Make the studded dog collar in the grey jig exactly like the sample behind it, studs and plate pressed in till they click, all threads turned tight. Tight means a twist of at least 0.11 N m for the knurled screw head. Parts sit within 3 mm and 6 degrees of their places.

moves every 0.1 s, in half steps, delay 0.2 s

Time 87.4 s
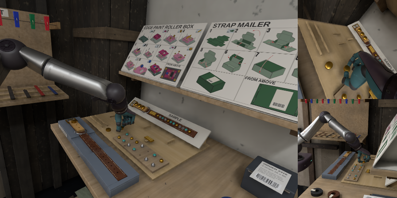C518 R474596428500600500524500597008t518530606i518563608m507544566r490540559l479539553e387516391

R435452480500454500500m500501498r499501499l500501499
R414470477501454502500
R403486475501454502500
R398496475500454500500t500508496r500502499l500501499
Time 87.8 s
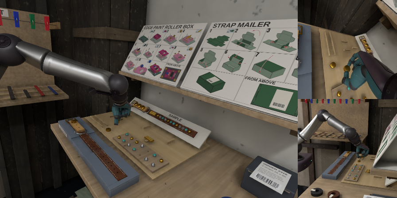C518 R467587426500600500498500600008t518530606i518563608m507545563r490541557l478541552e388513387

R397498474500454500500
R396498475500454500500
R399498472501454502500
R403498475499454503500
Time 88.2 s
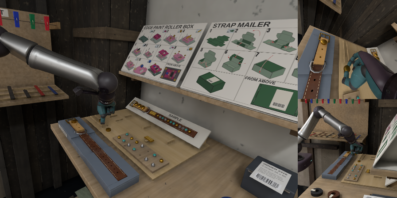C518 R450586423501600500472500596008t517530606i518563608m507545563r490543556l478542551e381506382

R417500478498454501500e473484480
R434500483498454501500e482492490
R452502485500454500500e496500500
R467504490501454502500
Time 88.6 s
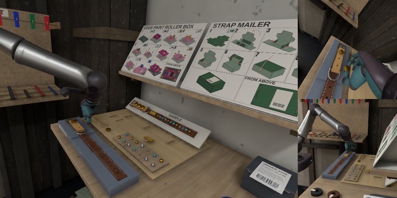C518 R435586419500600500448500585008t517530606i518563608m507545563r490543556l478542551e375501376

R480506491501462502500
hold
hold
hold
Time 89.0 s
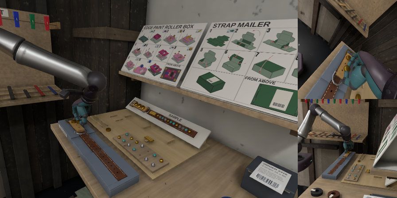C518 R429587418500600500428500570008t517530606i518563608m507545563r490543556l478542551e375502376

hold
R501504497500500500500
R502512496
R501516494
R503518493i502490495
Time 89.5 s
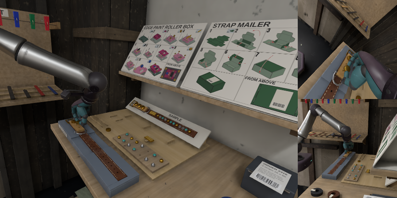C518 R429588418500600500427500568008t517530606i518563608m507545563r490543556l478542551e375502377

R501516494
R500514496
R500512496
R501510497
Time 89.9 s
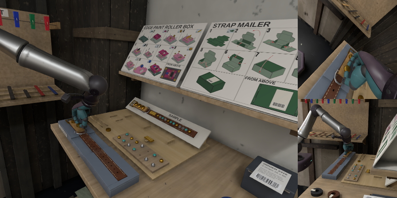C518 R430591417500600500427500568008t517530606i518563608m507545563r490543556l478542551e376503378

R501506497
hold
hold
R501500497500538500500
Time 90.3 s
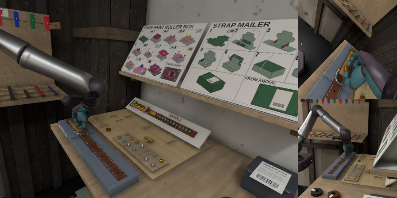C518 R429593417500600500427500568008t517530606i518563607m507545563r490543556l478542551e377504379

R501500497500578500500
R501500494500608500500
R501500494500612500500t500506498i501493497
R500500496500582500500t500502499i500497499
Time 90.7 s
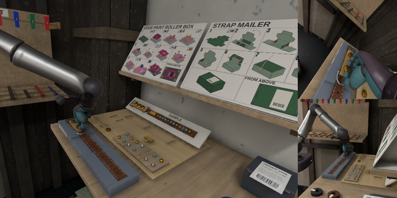C518 R430593417500600500446500584008t517530606i518562607m507545563r490543556l478542551e374502377

R500500496500546500500t500499500i500501500
Rt500497500i500503500
R500498496500498500500t500497500
R501498497502454499500
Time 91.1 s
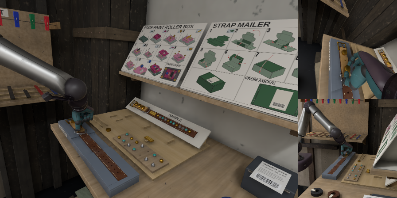C518 R430593416500600500487500599010t517529606i518564608m507545563r490543556l478542551e365497368

R499498498502408499500i500501500m500500501r500499501l500500501
R500500500500374500500m500500502l500499501
R497500499500360500500m500499505r500500503l500499501
R497498499501356502500m500499507r500499504l501498503e569554570
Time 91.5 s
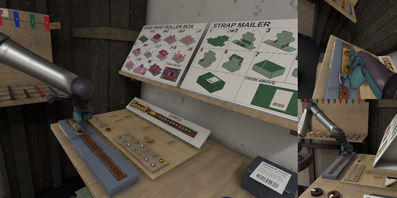C518 R430592416501600500458500591014t517527606i518566608m507545563r490543556l478542551e368498371

R496498498501354502500m500499507r500497505l501498506
R496498498499354503500m500500505r500498504
R495500496498354501500m499500503r500498503
R495500496498356501500r500500502l500500502
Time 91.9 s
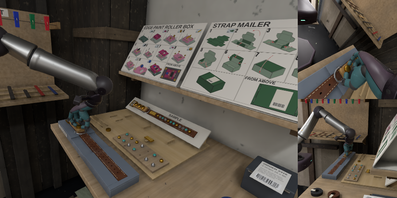C518 R429593417501600501405501531013t517527606i518566608m507543571r490540562l478539556e380506382

R495498496500356500500m500500501r500500502
R496498498500364500500r500500502l501500502
R498498497500370500500r500500502e451508517
R498498497498400501500e443512522
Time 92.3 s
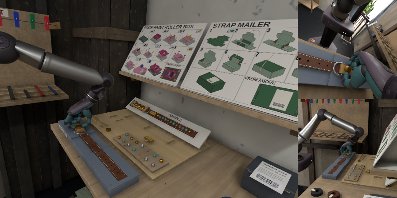C518 R428593416500600501413501450013t517527606i518566608m506543574r490540564l478539559e382512388

R498498497498440501500
R501498497499474498500
hold
hold
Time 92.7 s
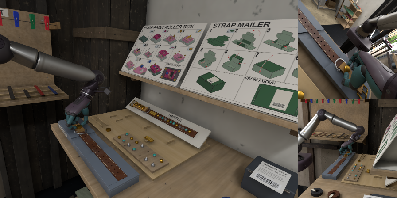C518 R428592416499600500450500413013t517527606i518566608m506544574r490540566l479539560e374513391

R498500497500500500500
Rt500505500i500495500
hold
R498498497500512500500t500499500i500495500
R499498498500552500500t500501499i500499499
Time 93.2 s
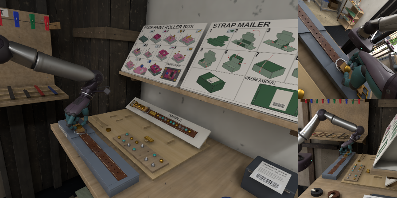C518 R428593416500600500452500412012t517528607i518565608m506544574r490540566l479539560e373513391

R500500500500596500500t501505497i501496497m500500498r500501498l500500498
R503500501500626500500t501510496i501493496m500500497r500500497l500500497
R504498500501640502500t501509496m500500497r500500497
R503496498501644502500t501509497i501491497m500500497r500500497l501500497
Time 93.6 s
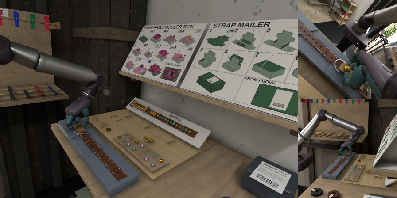C518 R428593416500600500433500426009t517529606i518563607m506544573r490540565l479539559e375514392

R503496498501646502500m500500497r500500497
R503498498501646502500m500500497r500500497l501501498
R504498495501648502500t502509496m500500497r500500497l500500498
R504498495501648502500e447456458
